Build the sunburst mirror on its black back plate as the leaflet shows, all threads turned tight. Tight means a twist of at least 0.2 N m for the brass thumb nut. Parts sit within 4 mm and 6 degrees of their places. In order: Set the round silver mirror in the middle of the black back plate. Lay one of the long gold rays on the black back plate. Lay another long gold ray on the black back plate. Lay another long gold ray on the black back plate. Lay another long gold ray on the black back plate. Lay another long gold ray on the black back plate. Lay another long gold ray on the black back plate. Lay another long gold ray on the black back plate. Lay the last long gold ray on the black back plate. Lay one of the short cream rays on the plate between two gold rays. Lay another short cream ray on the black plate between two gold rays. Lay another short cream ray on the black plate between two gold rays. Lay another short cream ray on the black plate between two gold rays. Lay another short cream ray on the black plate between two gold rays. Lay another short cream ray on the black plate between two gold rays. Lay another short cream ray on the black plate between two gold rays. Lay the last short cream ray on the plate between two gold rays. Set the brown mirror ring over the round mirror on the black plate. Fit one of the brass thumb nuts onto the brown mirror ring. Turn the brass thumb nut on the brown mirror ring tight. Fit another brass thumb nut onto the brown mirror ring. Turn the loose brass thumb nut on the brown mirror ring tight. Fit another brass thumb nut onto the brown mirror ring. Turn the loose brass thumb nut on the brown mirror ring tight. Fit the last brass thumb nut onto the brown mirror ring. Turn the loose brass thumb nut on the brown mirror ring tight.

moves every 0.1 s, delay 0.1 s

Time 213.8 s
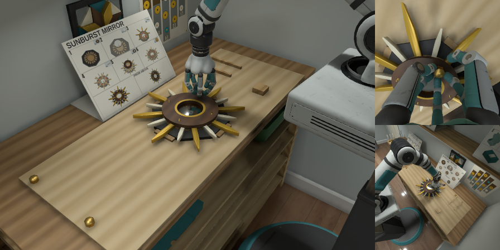C538 R513666512500600500558500419023t500483648i543486646m513518648r489515647l484495647e558521472

Ri496501500
R502499501i496501500
Ri496502500
hold
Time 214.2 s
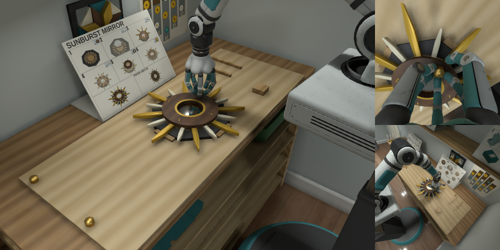C538 R513666512500600500558500419023t500483648i538487646m513518648r489515647l484495647e558521472

Ri496501500
Ri496501500
hold
R501500500i496501500
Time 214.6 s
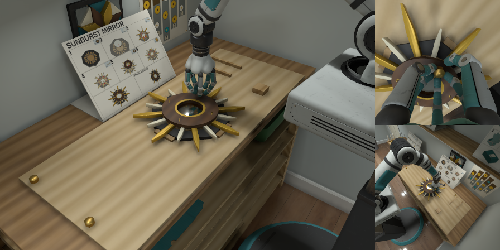C538 R513666512500600500558500419023t500483648i534489646m513518648r489515647l484495647e558521472

R499501500501499501500
R499502500i496501500
R501502499i496501500
R501502500i496502500
